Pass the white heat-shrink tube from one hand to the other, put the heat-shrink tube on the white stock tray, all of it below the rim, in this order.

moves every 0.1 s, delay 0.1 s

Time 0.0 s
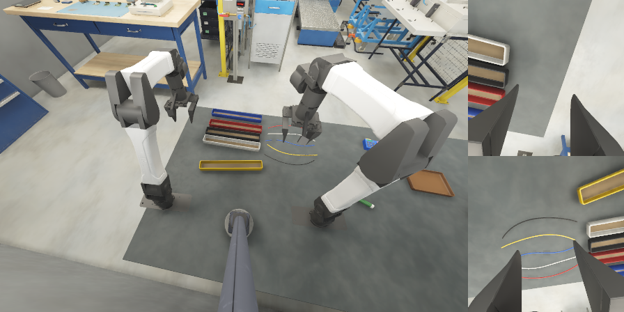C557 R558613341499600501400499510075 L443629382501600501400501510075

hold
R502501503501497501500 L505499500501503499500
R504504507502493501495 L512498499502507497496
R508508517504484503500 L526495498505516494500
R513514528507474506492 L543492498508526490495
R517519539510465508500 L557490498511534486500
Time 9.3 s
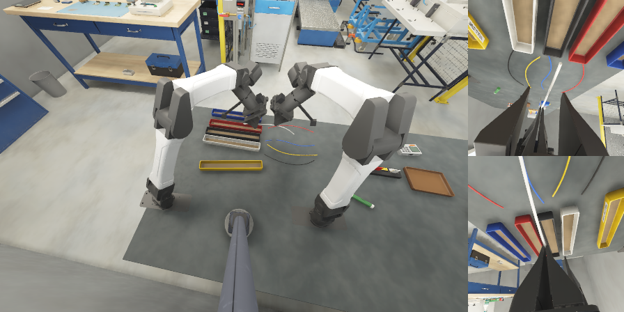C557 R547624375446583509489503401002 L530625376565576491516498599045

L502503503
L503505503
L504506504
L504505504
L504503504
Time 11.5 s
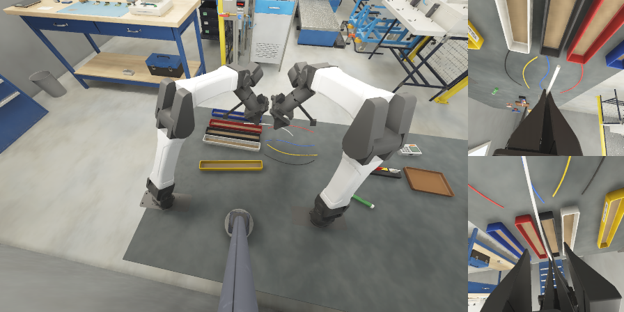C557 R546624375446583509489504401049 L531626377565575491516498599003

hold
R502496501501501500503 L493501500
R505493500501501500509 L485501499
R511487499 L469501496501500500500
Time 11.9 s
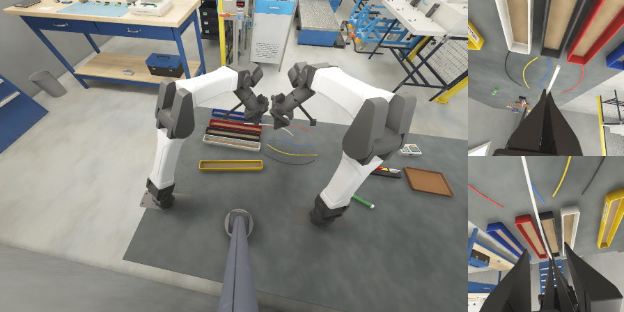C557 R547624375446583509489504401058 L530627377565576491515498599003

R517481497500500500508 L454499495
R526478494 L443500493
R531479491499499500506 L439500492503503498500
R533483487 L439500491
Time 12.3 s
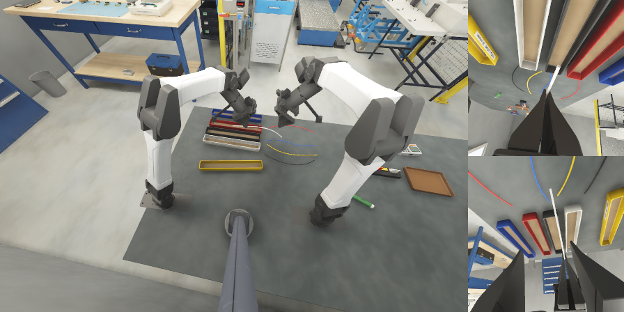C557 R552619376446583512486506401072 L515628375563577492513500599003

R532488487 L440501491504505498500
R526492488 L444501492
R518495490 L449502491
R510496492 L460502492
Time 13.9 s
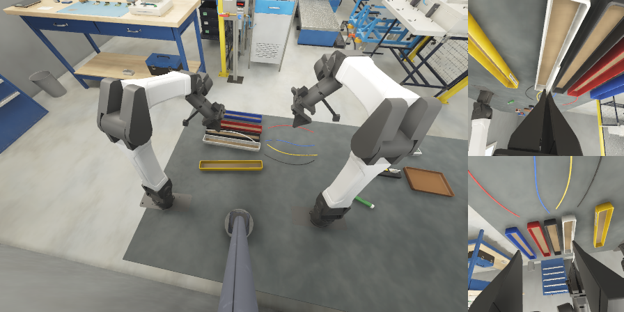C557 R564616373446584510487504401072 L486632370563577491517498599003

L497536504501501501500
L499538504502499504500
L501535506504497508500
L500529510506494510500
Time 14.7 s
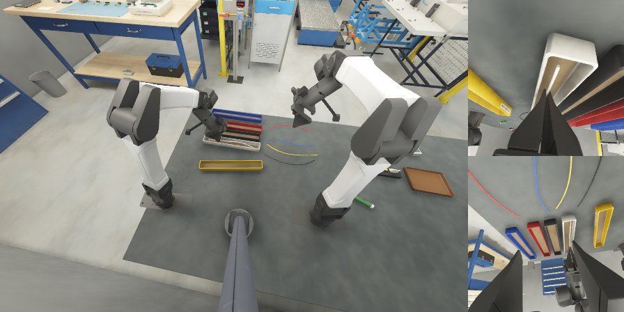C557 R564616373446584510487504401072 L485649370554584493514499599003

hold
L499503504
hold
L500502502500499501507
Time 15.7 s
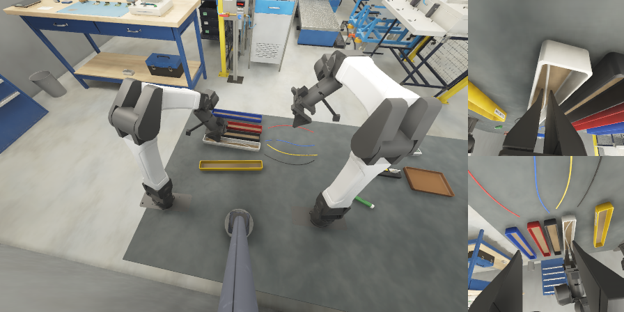C557 R564616373446584510487504401072 L485651371552585496512498599009

L499479499
L497467497
L494455496
L491449495498499502540
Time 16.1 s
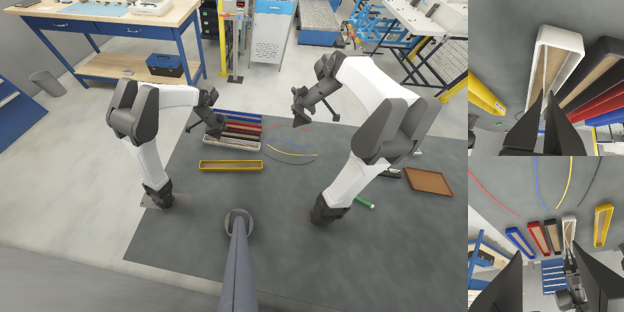C557 R564616373446584510487504401072 L486644373553585498512495599009

L486448494497499502540
L482451492496499503540
L481462490495500503529
L483474489
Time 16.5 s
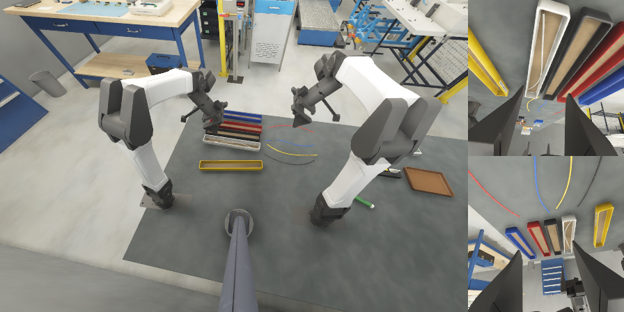C557 R564616373446584510487504401072 L483628374554584501510493599072

L487485489
hold
hold
hold
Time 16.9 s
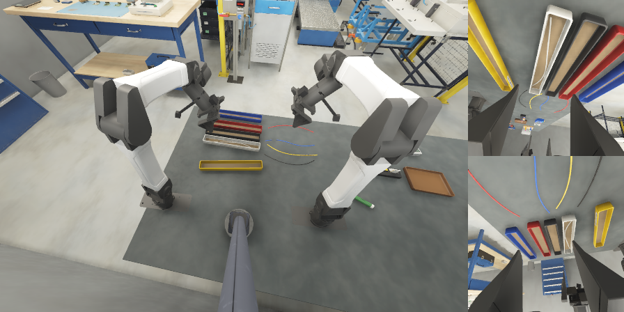C557 R564616373446584510487504401072 L480624373552586498510497599075

hold
hold
hold
hold
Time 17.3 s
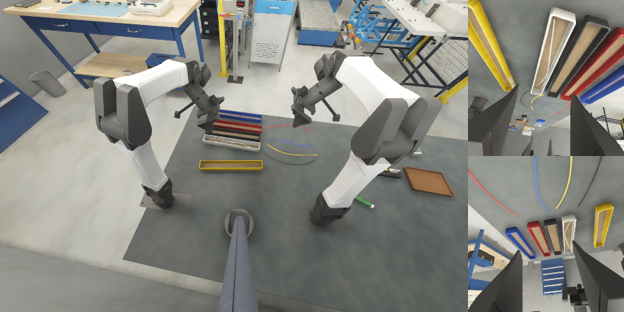C557 R564616373446584510487504401072 L480624372551586496510498599075

hold
hold
hold
hold
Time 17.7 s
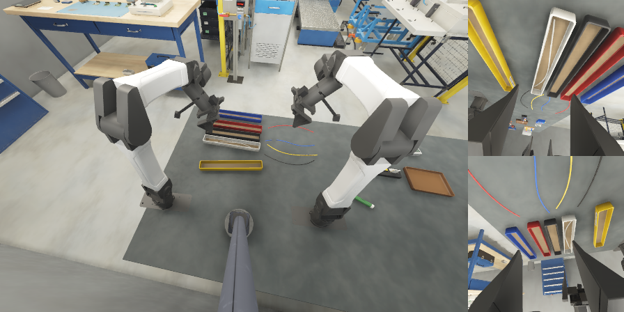C557 R564616373446584510487504401072 L480624372551586496510498599075

hold
hold
hold
hold
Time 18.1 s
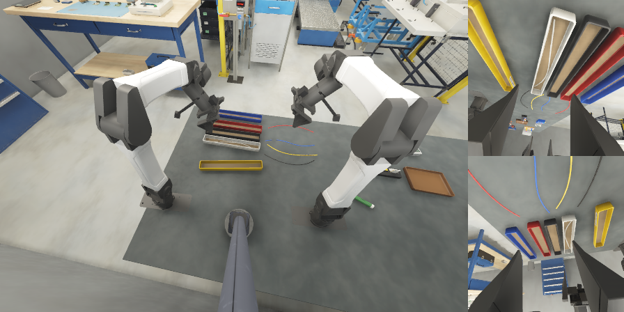C557 R564616373446584510487504401072 L480624372551586496510498599075

done
